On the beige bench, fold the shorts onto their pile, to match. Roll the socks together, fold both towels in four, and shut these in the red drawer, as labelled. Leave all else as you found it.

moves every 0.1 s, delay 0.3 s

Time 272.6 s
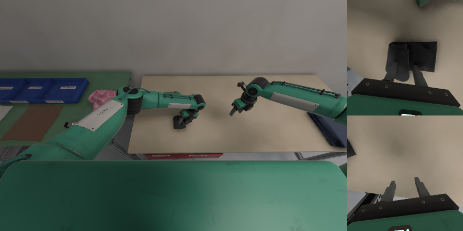C558 R594650351500600501594500535054e650568281 L513683354467594492592534521043e451594329 E500557

L502485500503500488503e476495503
L500481500502500489500e477494503
L499481499502500490500
L497486498502499490500
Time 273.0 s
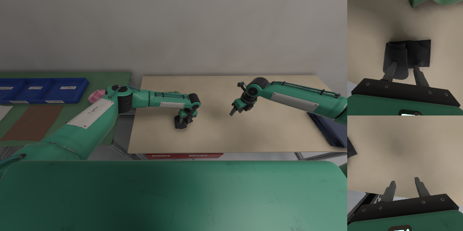C558 R594650351500600501594500535054e650568281 L516681354486599497597514522048e440593331 E500557

L494491498502498491500
L488495498502498491500
L484496497502498491503
L479497496502498491500
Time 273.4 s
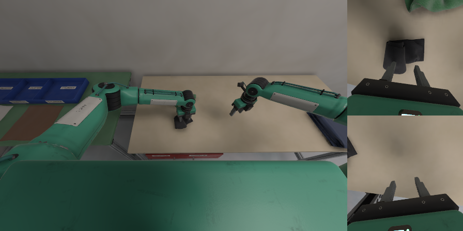C558 R594650351500600501594500535054e650568281 L516674355503600501597497523051e429591332 E500557

L477498496502498491500
L480498497502498493500
L486498497501499495500
L493499498
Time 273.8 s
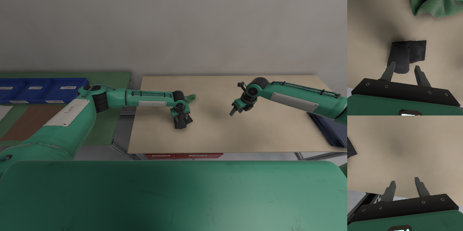C558 R594650351500600501594500535054e650568281 L510672354516599504595484525054e415593329 E500557

L497499498500500499500
L499499499
hold
hold
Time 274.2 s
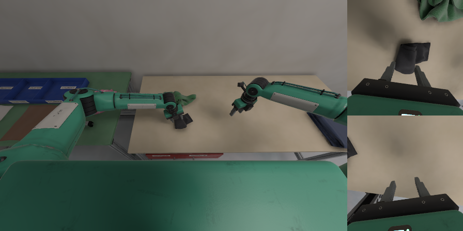C558 R595650351500600501594500535054e651568281 L504672353523597507593476527054e405594326 E500557

hold
L498500499
L497500499 B500499500
L496499498e499497501 B501497500
L496499498 B501496500
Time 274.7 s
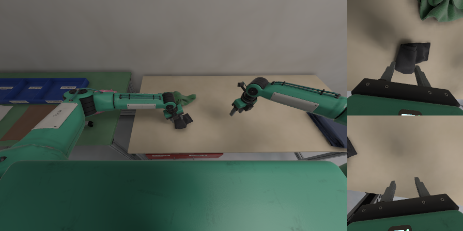C558 R594650351500600501594500535054e650568281 L504672353524597507593476527054e405594326 E500557

L495499498 B501495500
L493500497 B502493500
L491499496 B503492500
L490499497 B503491500
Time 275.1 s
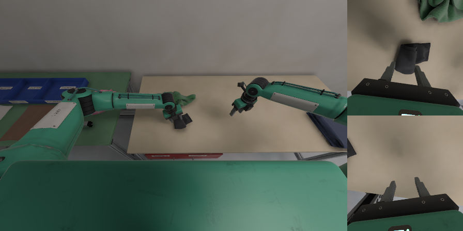C558 R595650351500600501594500535054e650568281 L502672353523597507593476527054e404593326 E500557

L489499497 B503490500
L488499495 B503489500
L488500495 B503488500
L486500496 B503487501
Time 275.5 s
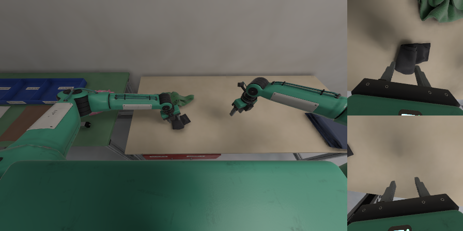C558 R595650351500600501594500535054e650568281 L499672352523597507593476527054e400593324 E500557

L486499496 B504486501
L485499495 B504485500
L485499495e489495496 B504485500
L484499495 B504485500
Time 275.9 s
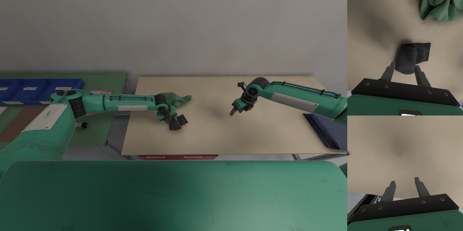C558 R595650351500600501594500535054e650568281 L493672350523597507593476527054e395592322 E500557

L483499495 B504484500
L484500495 B504484500
L484499495 B505484501
L483499495 B505484501
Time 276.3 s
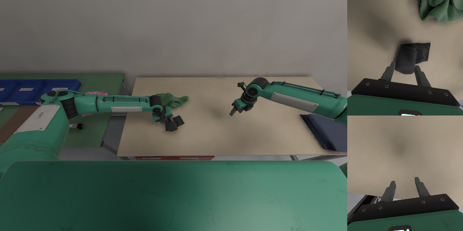C558 R595651351500600501594500535054e649568281 L487672348523597507593476527054e389591320 E500557

L484500495 B504485500
L485500495 B504485500
L484499495 B504485500
L485499495 B504485500
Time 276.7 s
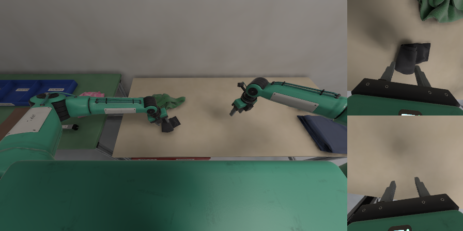C558 R595651351500600501594500535054e649568281 L480672346523597507593476527054e383590316 E500557

L486499496e490494495 B504486500
L487499496 B504487501
L487499496 B503488501
L488500495 B503488500
